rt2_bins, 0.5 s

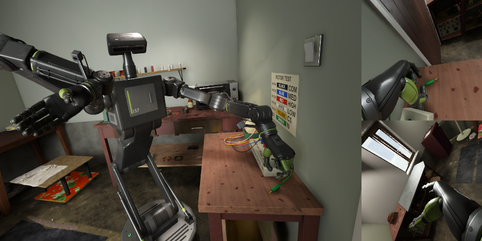R 409 -402 402, 89 -44 -14, -46 -84 -28, 96, tips 15 -12 123, 21 106 124, 4 106 125, -13 107 122, -28 104 102. L 682 155 59, -3 -9 -100, -92 38 -1, 11, tips 17 -28 107, 18 -66 108, 7 -43 74, -10 -40 66, -21 -39 59. Base. Camera 908 -408 449, -76 59 -27, 64 76 -13

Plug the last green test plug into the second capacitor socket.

0 128 128 128 128 128 128 0 128 128 128 128 128 128 128 128 128 128 128 128 128 128 128 131 128 116 120 133 132 223 128 128 128 128 128 128 128 128 128 128 128 128 128 128 128 128 128 128
